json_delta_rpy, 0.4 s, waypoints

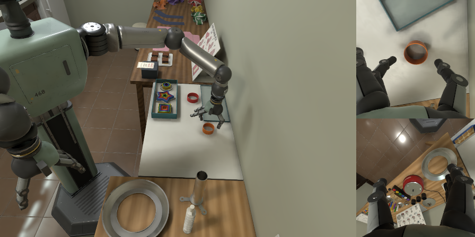R 440 -205 355, 0 0 -100, 0 100 0, 126, tips 0 -75 145, 23 74 147, 0 74 147, -23 74 147. L 526 534 67, -4 -1 -100, 99 13 -4, 84, tips 0 52 145, 23 -102 129, 0 -50 146, -23 -103 129. Base. Camera 860 -241 896, -41 58 -70, 79 61 5

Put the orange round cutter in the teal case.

{"right": {"position": {"x": -0.2, "y": 0.5, "z": 0.0}}, "left": {"position": {"x": 0.1, "y": 0.4, "z": -2.3}, "rotation": {"roll": 0.2, "pitch": -0.2, "yaw": 0.0}, "thumb": {"thumb_x": 0.0, "thumb_y": -1.1, "thumb_z": 0.0}, "index": {"index_x": 0.0, "index_y": 0.3, "index_z": 0.8}, "middle": {"middle_x": 0.0, "middle_y": 0.8, "middle_z": 0.0}, "ring": {"ring_x": 0.0, "ring_y": 0.5, "ring_z": 0.5}}}
